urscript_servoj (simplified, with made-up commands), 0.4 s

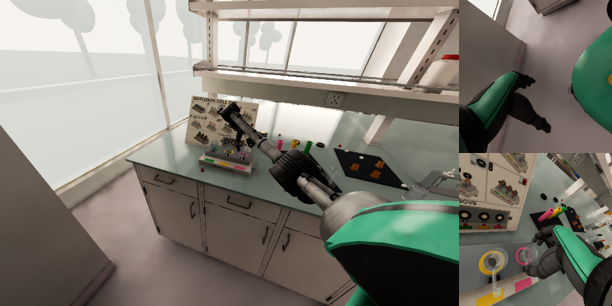R joints 71 31 -35 49 7 -101 81, 624 -472 965, -2 -2 -100, 4 -100 2, 56, tips 15 11 124, 24 82 125, 7 82 125, -10 40 65, -21 39 59. L joints -24 9 0 59 3 0 -4, 131 313 419, -13 16 -98, -99 7 14, 96, tips 15 12 123, 21 -106 124, 4 -106 125, -13 -107 122, -28 -104 102. Torso joints 270. Base. Head -32 28. Camera 122 -48 1344, 70 -47 -54, -53 -85 5
right: servoj([1.2320, 0.5375, -0.6092, 0.8606, 0.1159, -1.7693, 1.4124])
right: rq_move(107)
right: set_thumb([0.015, 0.011, 0.124])
right: set_index([0.024, 0.082, 0.125])
right: set_middle([0.007, 0.082, 0.125])
right: set_ring([-0.010, 0.040, 0.065])
right: set_little([-0.021, 0.039, 0.059])
left: servoj([-0.4259, 0.1652, 0.0058, 1.0310, 0.0596, -0.0002, -0.0709])
left: rq_move(0)
left: set_thumb([0.015, 0.012, 0.123])
left: set_index([0.021, -0.106, 0.124])
left: set_middle([0.004, -0.106, 0.125])
left: set_ring([-0.013, -0.107, 0.122])
left: set_little([-0.028, -0.104, 0.102])
set_torso([0.270])
set_base([0.000, 0.000, 0.0000])
set_head([-0.5579, 0.4898])

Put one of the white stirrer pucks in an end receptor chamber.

right: servoj([1.2674, 0.5408, -0.6144, 0.8642, 0.1191, -1.7986, 1.3910])
left: servoj([-0.4244, 0.1653, 0.0051, 1.0278, 0.0597, 0.0012, -0.0708])
set_base([0.000, 0.000, -0.0001])
